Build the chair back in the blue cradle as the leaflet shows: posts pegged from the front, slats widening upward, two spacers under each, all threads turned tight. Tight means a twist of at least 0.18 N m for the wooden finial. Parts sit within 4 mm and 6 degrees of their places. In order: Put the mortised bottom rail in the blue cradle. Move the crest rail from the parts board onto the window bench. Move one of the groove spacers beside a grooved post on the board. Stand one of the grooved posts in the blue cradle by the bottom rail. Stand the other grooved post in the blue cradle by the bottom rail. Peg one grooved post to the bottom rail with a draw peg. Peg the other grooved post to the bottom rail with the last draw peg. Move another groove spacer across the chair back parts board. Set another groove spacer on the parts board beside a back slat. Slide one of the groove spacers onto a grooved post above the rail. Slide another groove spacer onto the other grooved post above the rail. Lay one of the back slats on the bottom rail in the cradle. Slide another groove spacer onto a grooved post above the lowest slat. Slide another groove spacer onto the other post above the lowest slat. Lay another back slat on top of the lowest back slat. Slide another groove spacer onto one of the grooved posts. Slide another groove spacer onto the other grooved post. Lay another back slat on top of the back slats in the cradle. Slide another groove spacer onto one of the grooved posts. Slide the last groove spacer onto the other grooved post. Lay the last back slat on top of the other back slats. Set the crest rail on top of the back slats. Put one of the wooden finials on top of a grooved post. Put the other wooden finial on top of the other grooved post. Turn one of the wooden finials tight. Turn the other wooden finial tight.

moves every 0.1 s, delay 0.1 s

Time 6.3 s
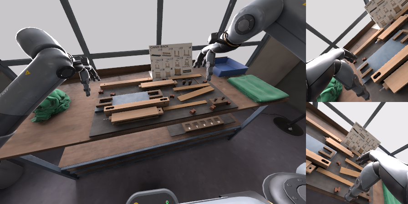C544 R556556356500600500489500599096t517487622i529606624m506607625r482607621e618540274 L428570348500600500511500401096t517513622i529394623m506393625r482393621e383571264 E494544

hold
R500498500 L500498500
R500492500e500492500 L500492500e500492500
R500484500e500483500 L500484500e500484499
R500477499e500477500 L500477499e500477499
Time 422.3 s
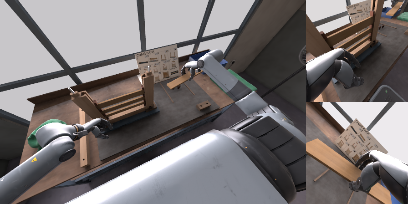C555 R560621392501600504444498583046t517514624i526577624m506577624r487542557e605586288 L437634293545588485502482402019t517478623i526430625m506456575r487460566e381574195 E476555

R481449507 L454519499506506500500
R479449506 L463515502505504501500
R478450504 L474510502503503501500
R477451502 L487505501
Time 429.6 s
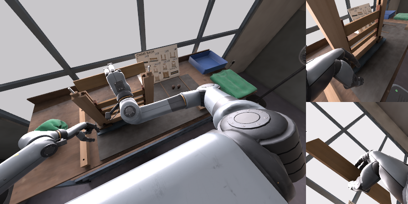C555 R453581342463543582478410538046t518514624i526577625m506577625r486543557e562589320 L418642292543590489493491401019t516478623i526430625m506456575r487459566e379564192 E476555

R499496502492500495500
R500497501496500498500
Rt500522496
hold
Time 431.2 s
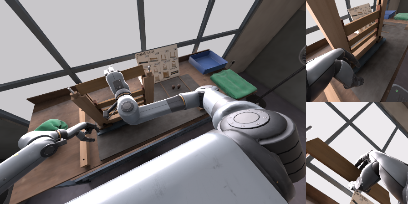C555 R451586343465555576475416549046t517515624i526578625m506578625r486543557e561591319 L418642292543590489493491401019t516478623i526430625m506456575r487460566e379564192 E476555

R503504498513500506500e503499500
R504505498516500507500i499487498m500487497e502500499
R504505498517500507500e500501499
R504506498517500507500e498502499
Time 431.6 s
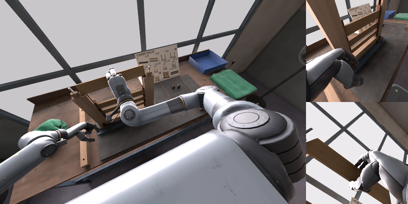C555 R452586342461538584484407534046t517516623i526578625m506579625r486543557e562591319 L418642293543590489493491401019t516478623i526430625m506456575r487460566e379564192 E476555

R503506497517500508500e495502499
R503507497517500508500e493502500
R503508497517500507500
R502509497514500506500
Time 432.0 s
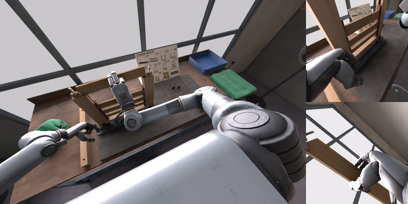C555 R453588340458511590495401510046t516515623i526578625m506578625r486543557e560592319 L418642293543590489493491401019t516478623i526430625m506456575r487460566e379564192 E476555

R502508497511500505500
R501505498506500503500t505521497
hold
hold
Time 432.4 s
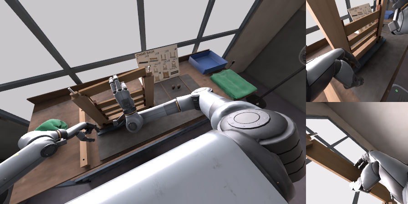C555 R454590339458493591502400493046t514515623i526577625m506578625r486543557e557593318 L418642292543590489493491401019t516478623i526430625m506456575r487460566e379564192 E476555

hold
R500497500500500501500
R500493500t506522496i499489498
R501489500
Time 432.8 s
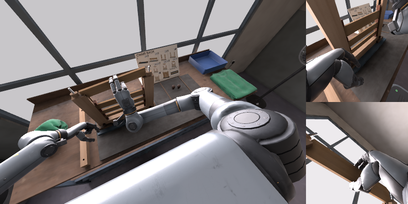C555 R454590339458493591501400493046t515514623i526576625m506578625r486543557e557593318 L418642292543590489493491401019t516478623i526430625m506456575r487460566e379564192 E476555

R501486499499500501500
R500486500497500500500t504523496i499490498m499491497
R499488501494500498500
R499490502490500495500
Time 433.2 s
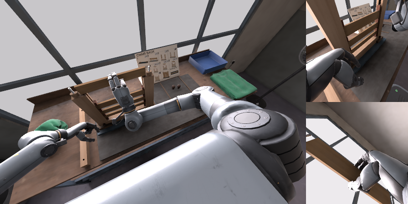C555 R454585339458495591502400495046t519513624i526576625m506576625r486543557e558592319 L418642292543590489493491401019t516478623i526430625m506456575r487460566e379564192 E476555

R499493503487500492500e508495502
R499494504485500491500e508494502
R499493504484500491500e506495501
R499494504484500491500t501523496e505497501
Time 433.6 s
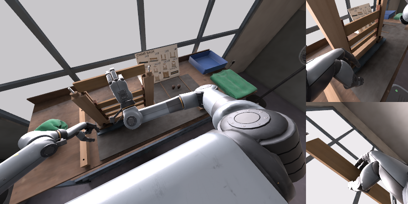C555 R453582341458515590491401513046t519513624i526577625m506576624r486543557e561590319 L418642292543590489493491401019t516478623i526430625m506456575r487460566e379564192 E476555

R498494504484500491500e502497502
R498494505484500491500
R498494504485500492500
R499495503488500494500
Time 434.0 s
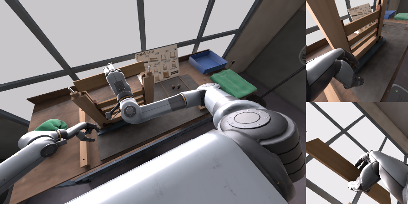C555 R453581343462542582478409536046t519513624i526577625m506576624r486543557e562588320 L418642292543590489493491401019t516478623i526430625m506456575r487459566e379564192 E476555

R500496502492500496500t500523496
R500498501496500498500
R500499500499500499500
hold
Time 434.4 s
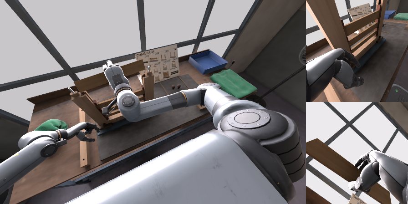C555 R452580343465555576472417548046t517514624i526576624m506577624r486543557e562588321 L418642292543590489493491401019t516478623i526430625m506456575r487459566e379564192 E476555

hold
R500503500499502501500
R500507500498502501500
R499511500
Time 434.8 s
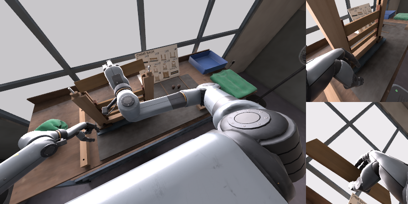C555 R452580343466556576472417548046t517514624i526576624m506577624r486543557e561588320 L418642292543590489493491401019t516478623i526430625m506456575r487459566e379564192 E476555

R499512500
R497508498e496501500
R496504497499501501500
R497503498499501502500
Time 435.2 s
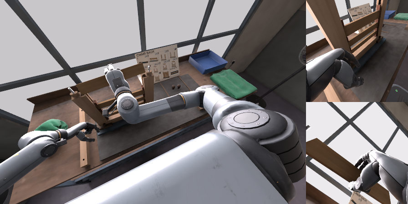C555 R451585343466556575473417550046t517514624i526576624m506577624r486543557e560590319 L418642292543590489493491401019t516478623i526430625m506456575r487459566e379564192 E476555

R500504498499501503500
R502505498499501504500
R502505498501501504500
R503505498507501505500
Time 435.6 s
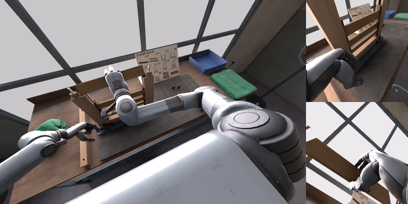C555 R451586343465556575478417551046t516514624i526577624m506577624r486543557e559592318 L418642292543590489493491401019t516478623i526430625m506456575r487459566e379564192 E476555

R503504498514501506500
R503504498517500507500t504521496m499487497
R504505498517500508500e501498501
R504505497517500508500
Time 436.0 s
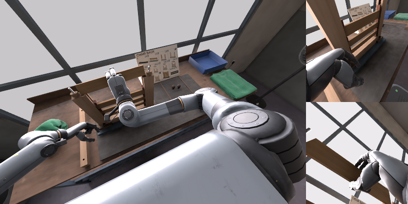C555 R452586342462539584486408536046t516515623i526578624m506579625r486543557e560593318 L418642293543590489493491401019t516478623i526430625m506456575r487460566e379564192 E476555

R503506497517500507500
R503507497517500507500
R503508497516500508500
R503509497514500507500
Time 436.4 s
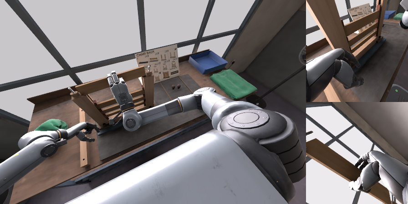C555 R453587340459512590497401512046t516515623i526578624m506578625r486543557e559593318 L418642293543590489493491401019t516478623i526430625m506456575r487459566e379564192 E476555

R502508497511500505500
R501504498507500503500m499489497
R501501499
hold
